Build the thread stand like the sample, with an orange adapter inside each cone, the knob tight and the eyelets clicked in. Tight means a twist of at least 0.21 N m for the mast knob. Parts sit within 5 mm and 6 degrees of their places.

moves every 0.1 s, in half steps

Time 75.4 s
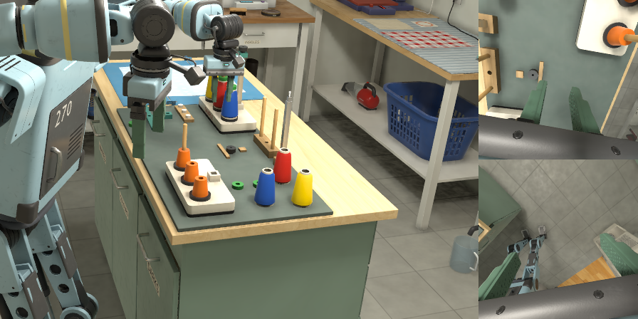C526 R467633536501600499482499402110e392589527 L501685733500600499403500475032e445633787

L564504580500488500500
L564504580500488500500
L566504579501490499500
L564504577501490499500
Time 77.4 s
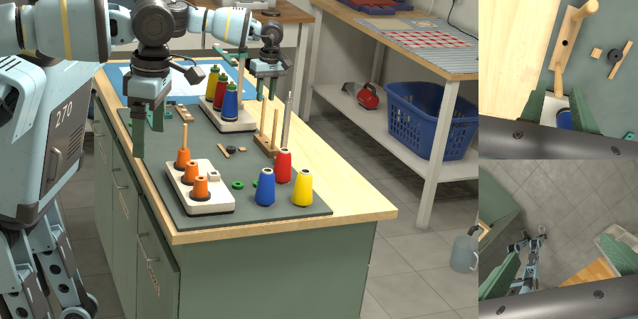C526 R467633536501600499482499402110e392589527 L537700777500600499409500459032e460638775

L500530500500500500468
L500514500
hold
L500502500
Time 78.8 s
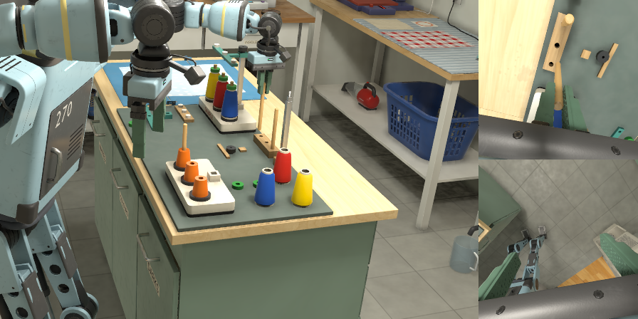C526 R467633536501600499482499402110e392589527 L533690770500600500409500459011e458635778

L453472414
L450474406
L447476403
L447478403
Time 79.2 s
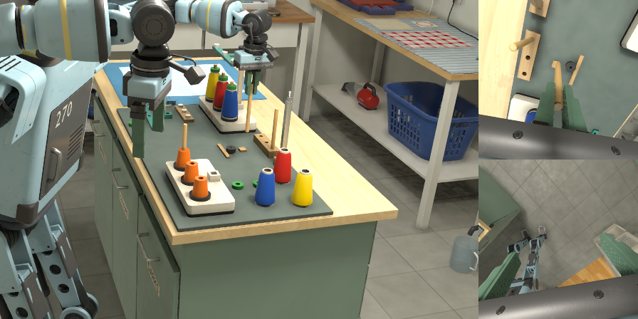C526 R467633536501600499482499402110e392589527 L524685753500600500409500459011e452632782

L449480404
L449480401
L449482401e510484490
L447482403e514480486
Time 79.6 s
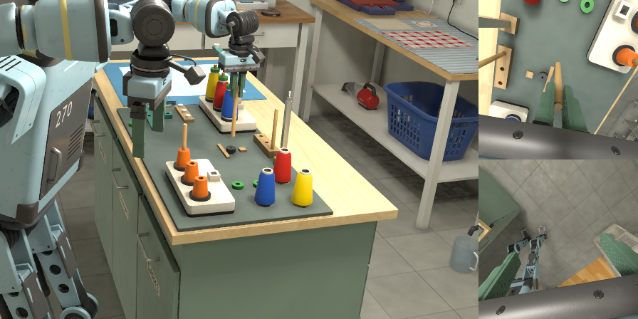C526 R467632536501600499482499402110e392589527 L510680729500600500409500459011e453630781

L447482403
L447484403
L449482404
L450482403
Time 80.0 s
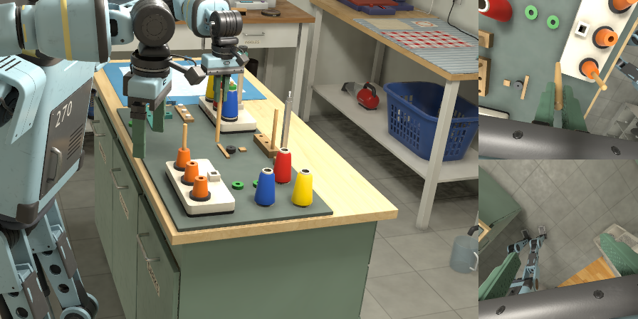C526 R467633536501600499482499402110e392589527 L500677711500600500409500459011e458627776

L449484401499500499500e538472456
L447488403e538468450
L449492410
L457494418
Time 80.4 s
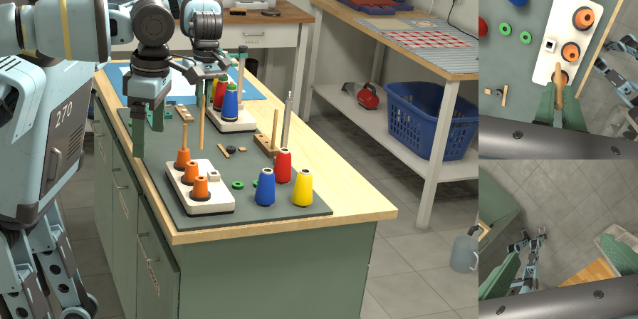C526 R467632536501600499482499402110e392589527 L487674688501600500409501459011e467621765

L470506445
L484512470
L494510489
hold
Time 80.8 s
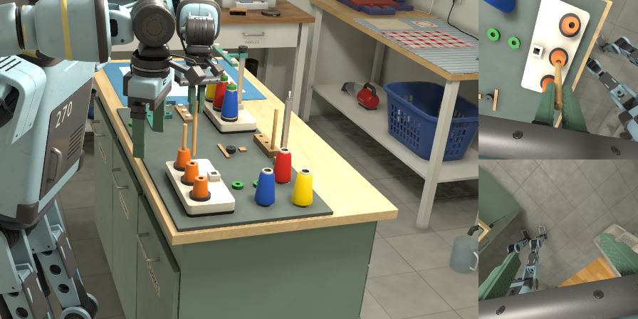C526 R467633536501600499482499402110e392589527 L484675683500600500409500459011e471620759

hold
hold
L500514500
L499530501500504500500
L499534501500516500500
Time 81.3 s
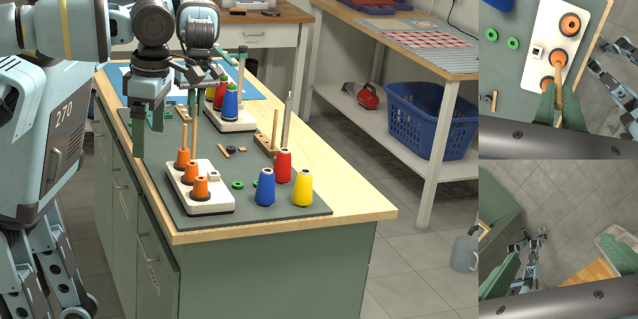C526 R467633536501600499482499402110e392589527 L484679683500600500408500460011e471622759

L500534500500528500500
L500544500500532500500e504516499
L500554500500534500500
L500554500500534500500
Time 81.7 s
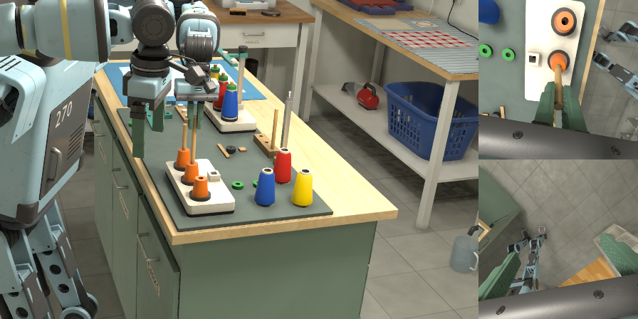C526 R467633536501600499482499402110e392589527 L484686683500600500402500479011e472626759

L500548500500534500500
L500534500500534500500
L499524501500532500500
L500526500500520500500
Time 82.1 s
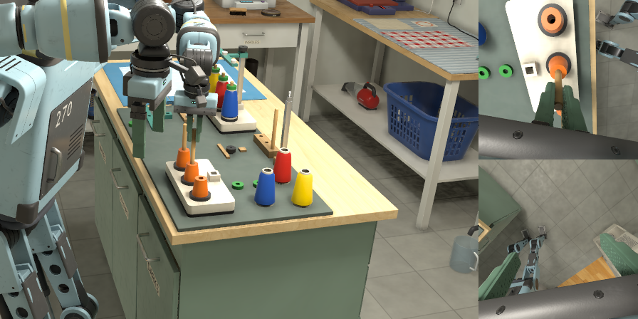C526 R467633536501600499482499402110e392589527 L484696683500600500400500505011e473630758

L500532500
L500528500
L500518500
L500510500
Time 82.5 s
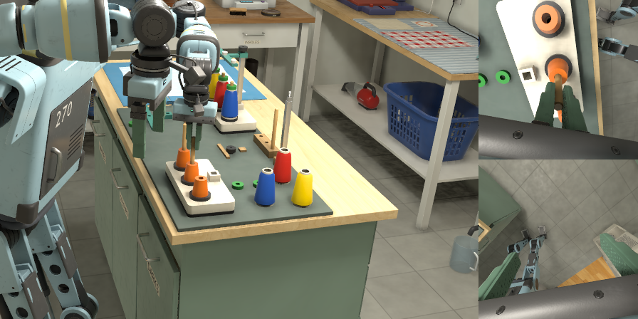C526 R467633536501600499482499402110e392589527 L484701683500600500401500510011e474633758

hold
hold
hold
L500506500500500500517
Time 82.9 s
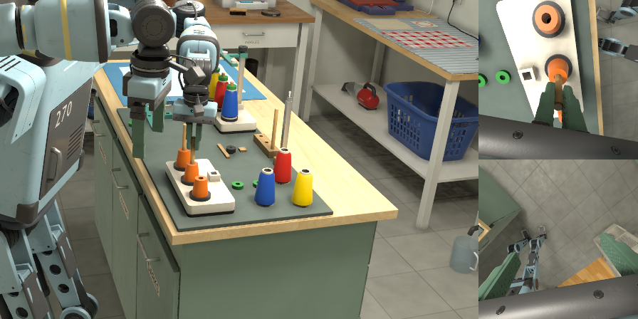C526 R467633536501600499482499402110e392589527 L484701683500600500401500510011e474633758

hold
hold
L500498500
hold
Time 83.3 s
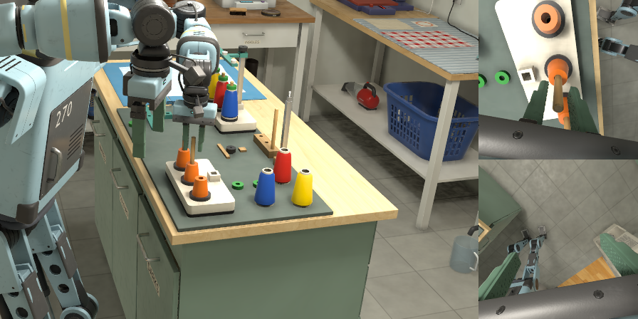C526 R467632536501600499482499402110e392589527 L483702683500600500401500510028e474634758

hold
hold
L500482500
L501460501
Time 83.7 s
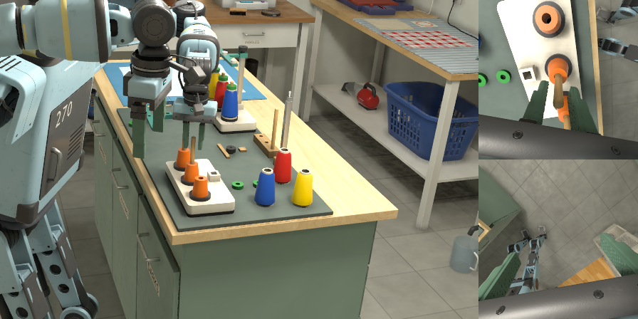C526 R467633536501600499482499402110e392589527 L484699683500600500401500510028e474633758

L510444513500498500500e487468513
L521440527500496500500
L540450548500490500500
L556464566500486500504
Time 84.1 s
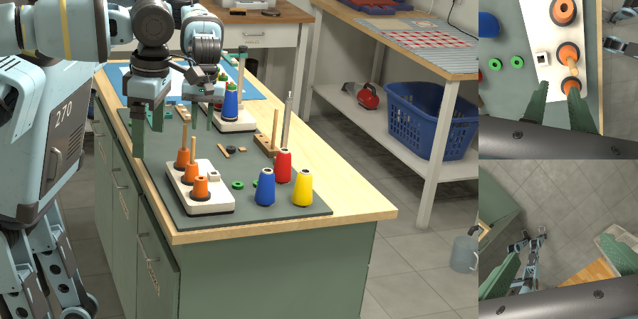C526 R467633535501600499482499402110e392589527 L490688690500600500400500505028e470628763

L565476576500482500500
L567486577500478500500
L566494579501474501500
L566496579501470501500e480502523
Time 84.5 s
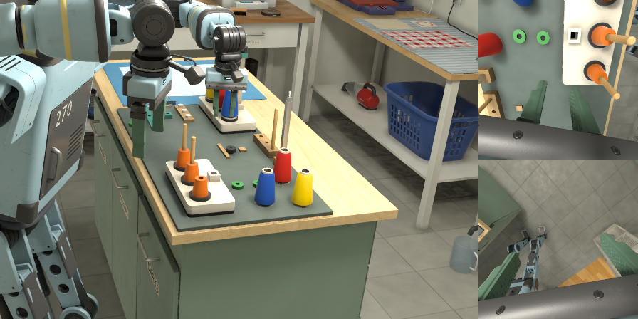C526 R467633536501600499482499402110e392589527 L505685707499600500401499488032e464629771

L564500577500468500500e483500517
L565500576501466499500
L565502576501466499500
L564506575501466499500
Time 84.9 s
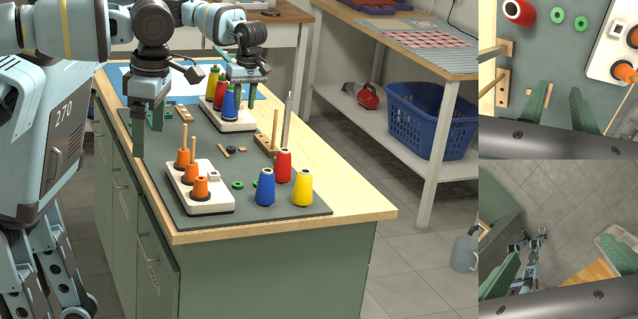C526 R467633536501600499482499402110e392589527 L519685723499600499407499463032e461630774

L565504576501468499500
L567504577500472500500
L566506579500476500500
L564506577501478499500
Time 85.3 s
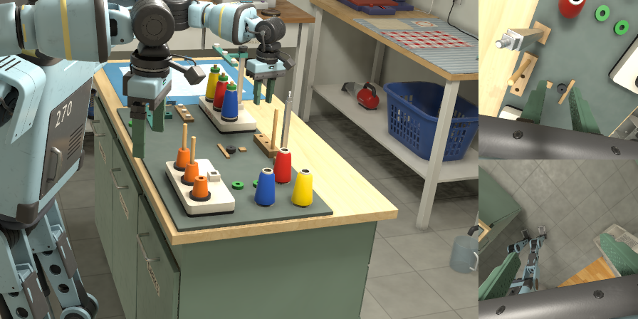C526 R467633536501600499482499402110e392589527 L534686740499600499417499444032e463631772

L560508570501484499500
L554508562501488499500
L538510544501492499500
L523510525501496499500
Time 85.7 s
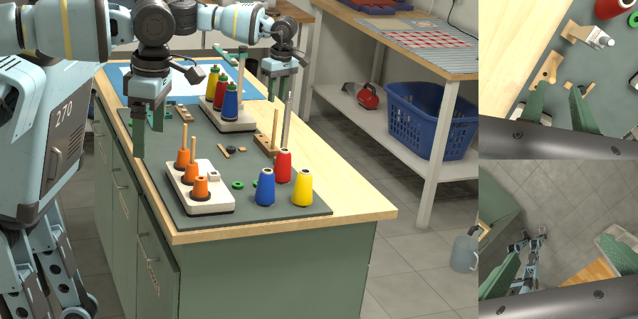C526 R467633536501600499482499402110e392589527 L543688751500600499422499438032e468633767

L511506511
hold
hold
hold
